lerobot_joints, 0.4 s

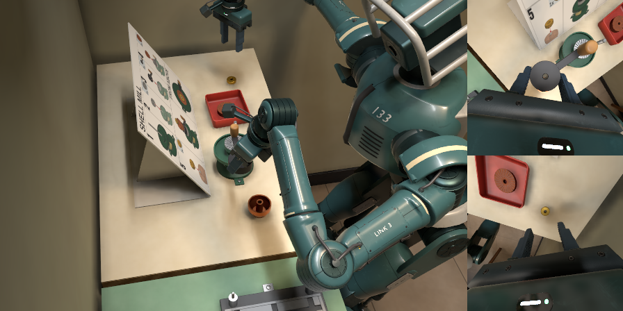R joints 84 85 -62 107 -84 110 -12, 361 -447 970, 1 0 -100, 57 -82 0, 49. L joints 85 29 -60 115 -98 97 35, 422 36 996, 28 -30 -91, -73 -68 0, 54. Torso joints 291. Base. Camera 581 836 1894, -12 -67 -73, -99 17 0
{"right_j1.pos": 83.5, "right_j2.pos": 85.5, "right_j3.pos": -62.1, "right_j4.pos": 107.1, "right_j5.pos": -84.0, "right_j6.pos": 110.1, "right_j7.pos": -12.0, "right_grip.pos": 45, "left_j1.pos": 84.6, "left_j2.pos": 28.9, "left_j3.pos": -60.2, "left_j4.pos": 115.3, "left_j5.pos": -97.7, "left_j6.pos": 97.3, "left_j7.pos": 34.9, "left_grip.pos": 49, "t1.pos": 290.7, "forward.pos": 0.0, "left.pos": 0.0, "turn_left.pos": 0.0}

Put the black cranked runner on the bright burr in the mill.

{"right_j1.pos": 83.5, "right_j2.pos": 85.5, "right_j3.pos": -62.1, "right_j4.pos": 107.1, "right_j5.pos": -83.9, "right_j6.pos": 110.1, "right_j7.pos": -12.1, "right_grip.pos": 45, "left_j1.pos": 90.1, "left_j2.pos": 13.7, "left_j3.pos": -63.3, "left_j4.pos": 110.6, "left_j5.pos": -99.1, "left_j6.pos": 98.9, "left_j7.pos": 46.1, "left_grip.pos": 37, "t1.pos": 290.8, "forward.pos": 0.1, "left.pos": 0.0, "turn_left.pos": 0.0}
